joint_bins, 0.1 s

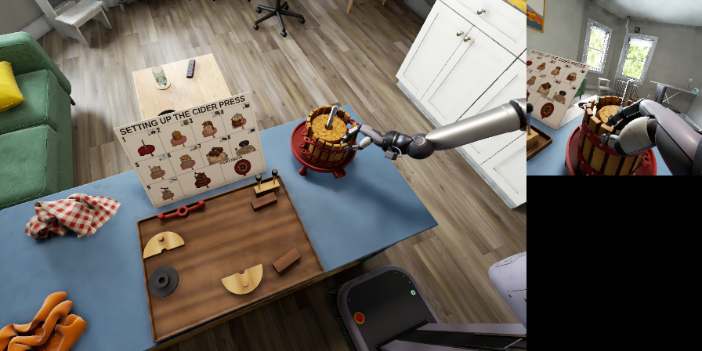R joints 110 14 53 98 14 34 -26, 567 148 191, 21 63 -74, 96 2 28, 4, tips 13 29 104, 20 47 105, 4 45 105, -10 46 101. Torso joints 730. Base. Camera 208 562 850, 46 -18 -87, -36 -93 0

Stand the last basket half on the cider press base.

128 128 128 128 128 128 128 0 128 128 128 128 128 128 128 128 128 128 128 128 128 128 128 128
